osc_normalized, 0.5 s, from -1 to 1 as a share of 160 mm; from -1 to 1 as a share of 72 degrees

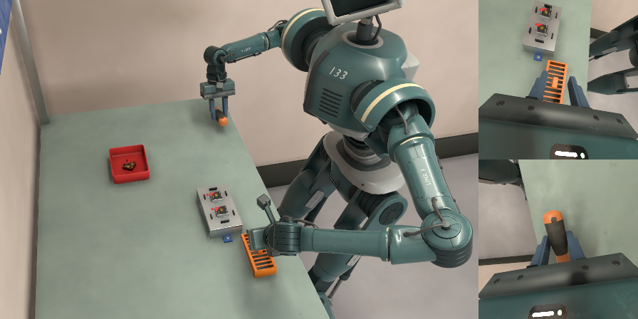R 268 -390 48, -2 21 -98, 100 3 -1, 32. L 355 212 97, -5 -71 -71, -100 8 0, 40. Base. Camera 726 953 1000, -29 -72 -63, -94 34 4

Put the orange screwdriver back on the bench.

[-0.002, 0.000, -0.189, 0.000, 0.000, 0.000, 1.00, 0.000, 0.000, 0.000, 0.000, 0.000, 0.000, 0.28, 0.000, 0.000, 0.000]
